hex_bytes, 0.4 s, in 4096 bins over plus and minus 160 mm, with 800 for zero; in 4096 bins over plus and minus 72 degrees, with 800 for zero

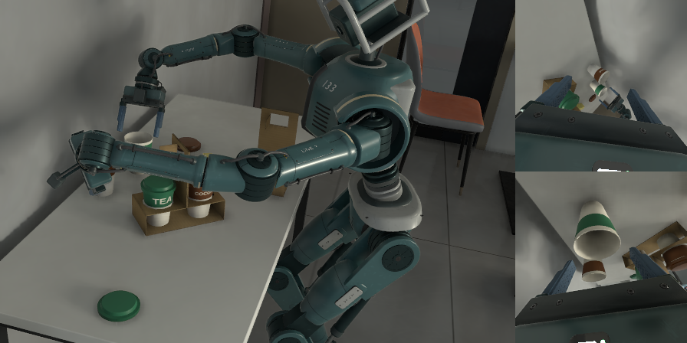R -276 766 1604, -9 86 -50, 98 -1 -20, 99. L -320 664 1180, -32 60 73, -44 -78 44, 102. Base. Camera 900, 4 48 88, 100 -9 0

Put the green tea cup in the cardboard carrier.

8BD7E992A7EA8017DC27A80080080080080080013B800800800
